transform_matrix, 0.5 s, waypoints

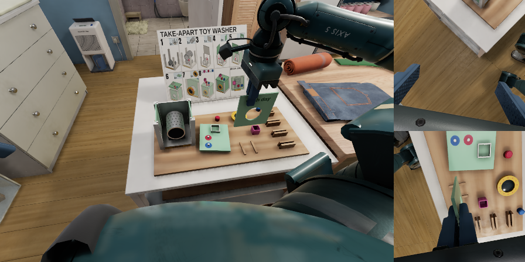R 351 -347 229, -2 0 -100, 94 -34 -2, 3. L 412 154 338, 26 -25 -93, -96 -20 -22, 110. Base. Head -29 49. Camera 98 -38 524, 58 -32 -75, -48 -88 0
right matrix: 0.340 0.940 -0.017 0.351 0.940 -0.340 0.003 -0.347 -0.003 -0.017 -1.000 0.229; gripper: 0.003
left matrix: 0.126 -0.956 0.265 0.412 -0.947 -0.195 -0.254 0.154 0.295 -0.219 -0.930 0.338; gripper: 0.110
base: 0.000 0.000 0.000
head: -0.505 0.854

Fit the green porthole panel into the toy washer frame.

right matrix: 0.341 0.940 -0.005 0.441 0.940 -0.341 0.001 -0.180 -0.001 -0.005 -1.000 0.278; gripper: 0.000
left matrix: 0.125 -0.956 0.265 0.412 -0.947 -0.195 -0.255 0.154 0.295 -0.219 -0.930 0.339
